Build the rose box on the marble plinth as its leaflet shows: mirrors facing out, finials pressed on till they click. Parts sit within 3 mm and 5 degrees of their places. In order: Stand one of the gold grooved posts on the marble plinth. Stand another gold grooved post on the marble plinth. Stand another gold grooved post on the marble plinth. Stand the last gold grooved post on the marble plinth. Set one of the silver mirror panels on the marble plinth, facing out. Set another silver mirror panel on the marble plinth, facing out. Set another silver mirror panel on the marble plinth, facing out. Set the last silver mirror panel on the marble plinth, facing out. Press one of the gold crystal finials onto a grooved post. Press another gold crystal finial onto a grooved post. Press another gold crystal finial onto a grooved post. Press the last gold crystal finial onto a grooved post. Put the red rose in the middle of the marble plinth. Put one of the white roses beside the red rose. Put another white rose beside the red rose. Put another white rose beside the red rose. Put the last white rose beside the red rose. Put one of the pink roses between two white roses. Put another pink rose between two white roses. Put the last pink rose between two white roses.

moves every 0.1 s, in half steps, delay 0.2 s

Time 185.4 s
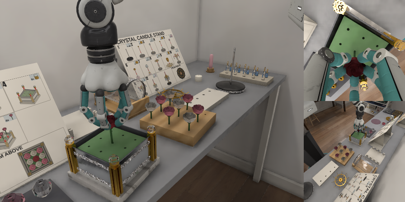C524 R472570372500600500554500416031t500477645i522493645m514519645r486519646l478493645e539429384

R503516501i501500500m500501500r500501500l499500500
Rt500500499m500500499r500500499
Rt500500499i500500499m500500499r500500499l500500499
Rt500498499i502499499m501502499r498502499l498499499
Rt500496499i504499499m503503499r497503499l496499499
Rt500496500m502503500
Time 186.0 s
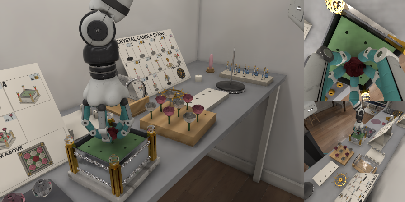C524 R471577372500600500554500416035t500475646i524492646m515521646r485521646l476492646e536435384

Rt500497501r498502501l498499501
Rt500498501i502499501m501502501r499502501l498499501
R504492503t500498501i502499501l498499501
R504468503i502499501l499499501
R504444503t500497501i503499501m502503501r498503501l497499501
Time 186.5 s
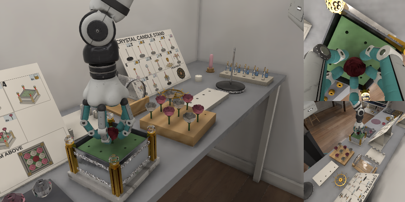C524 R471576372500600500554500416044t500470646i528491646m518524646r482524646l472491646e536435384

R507444510500504500500t500496501i504499501m503504501r498504501l496499501
R512458525500508500500t500497500r498503500
R526476556500516500500t500498500
R538490586500526500500
R550496611500532500500
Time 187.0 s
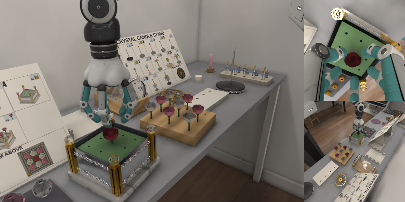C524 R473565376500600500550500414053t500466647i532490647m520528647r480528647l468490647e540427386

R555494625500536500500
R558492630500540500500
R558494627500538500500
R554494618500534500500
R546496602501530497500
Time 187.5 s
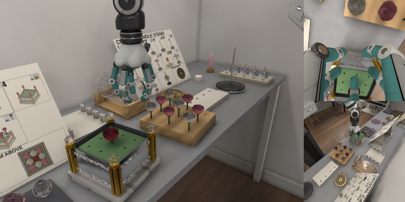C524 R487564407499600500520500402054t500465647i533490647m521528647r480528646l467490647e544418402

R535512574502524499500
R524528548502516499500
R514530524
R504520509
R503508501
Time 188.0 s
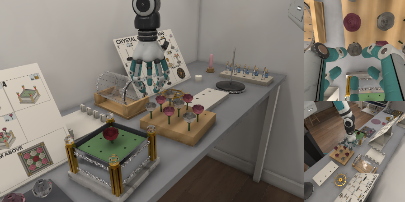C524 R496568428500600500498500400054t500465647i533490647m521528647r480528646l467490647e547417415

hold
hold
hold
R501514502
R501530502
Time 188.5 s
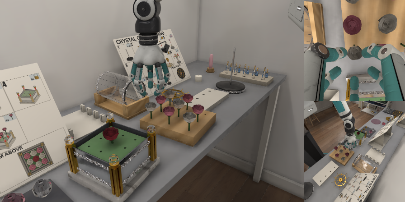C524 R496570428500600500498500400054t500465647i533490647m521528647r480528646l467490647e546419416

R503540501
R503542501
R503538501
R503532501
R504526500
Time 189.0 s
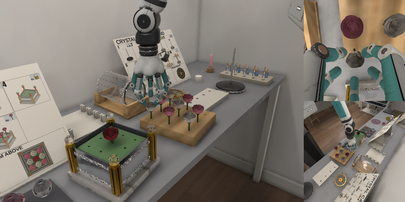C524 R496579429501600500498500400054t500465647i533490647m521528647r480528646l467490647e542425417

R503518501
hold
hold
R503498501t500502500i498501500m499498500r501499500l502500500
Rt500506500i494502500m497495500r503496500l506502500
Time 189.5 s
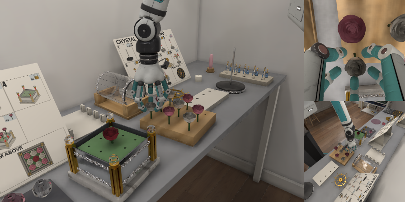C524 R496584429500600500498500400054t500465647i533490647m521528647r480528646l467490647e539430418

Rt500509500i491503500m495493500r505493500l509503500
Rt500505500i494502500m496496500r506492500l505502500
Rt500505500i494502500m496495500r503496500l506502500
Rt500504500m497496500r503496500
Rt500507497i489503495m494492495r505493496l510503495
Rt500513493i480506488m488484489r512484489l519506489
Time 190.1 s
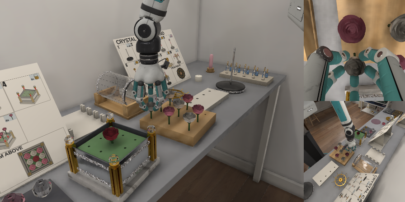C524 R496585429500600500498500400037t500473647i525492647m516522647r485521647l475492647e539430418

R503492501r511485490
R503466501t500508496i486505493m492490494r508490494l513504494
R503440501t500511494i483506490m490486491r510486491l517506490
R503436501t500513493i481507489m489485490r511485490l519506489
R503450501m489484490r512484489l519507489
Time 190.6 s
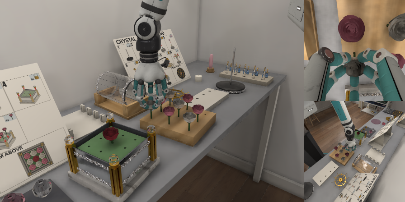C524 R496582429500600500498500400032t500477646i522493646m514519646r486519646l478493646e541428417

R503474501t500513493i479507488m488483489r512483489l520507489
R503492501t500514493r513483488l520507488
hold
hold
R492490479
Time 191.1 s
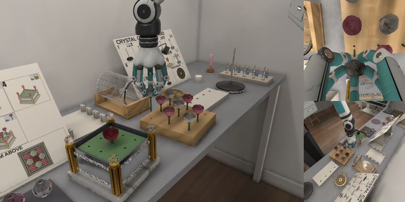C524 R496572428500600500498500400031t500477645i522493646m514519645r486519645l478493646e545420416

R481480453
R468468427500498500500
R460462406500496500500
R455458395498496501500
R452458394498496501500t500515492i477508486m486482487r513481487l522508487
